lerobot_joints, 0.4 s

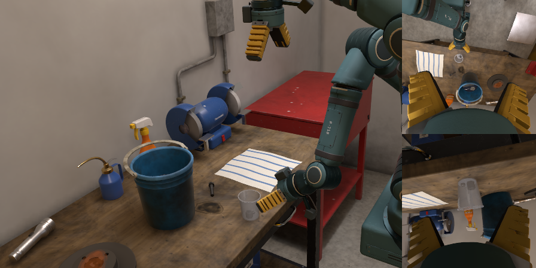R joints -59 58 -2 116 -104 53 149, 436 195 96, 81 0 -59, 0 100 0, 87. L joints 4 -3 18 81 -19 106 9, 386 258 536, 0 0 -100, 0 100 0, 87. Torso joints 161. Camera -59 1040 758, 60 -69 -41, -78 -61 -11
{"right_j1.pos": -59.0, "right_j2.pos": 58.4, "right_j3.pos": -2.1, "right_j4.pos": 115.7, "right_j5.pos": -104.2, "right_j6.pos": 53.2, "right_j7.pos": 149.3, "right_grip.pos": 100, "left_j1.pos": 4.1, "left_j2.pos": -3.3, "left_j3.pos": 18.0, "left_j4.pos": 80.9, "left_j5.pos": -19.2, "left_j6.pos": 106.3, "left_j7.pos": 9.0, "left_grip.pos": 100, "t1.pos": 160.7}

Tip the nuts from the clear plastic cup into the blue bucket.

{"right_j1.pos": -54.9, "right_j2.pos": 64.6, "right_j3.pos": -4.2, "right_j4.pos": 109.5, "right_j5.pos": -109.5, "right_j6.pos": 50.8, "right_j7.pos": 150.5, "right_grip.pos": 100, "left_j1.pos": 4.1, "left_j2.pos": -3.3, "left_j3.pos": 18.0, "left_j4.pos": 80.9, "left_j5.pos": -19.2, "left_j6.pos": 106.3, "left_j7.pos": 9.0, "left_grip.pos": 100, "t1.pos": 160.6}
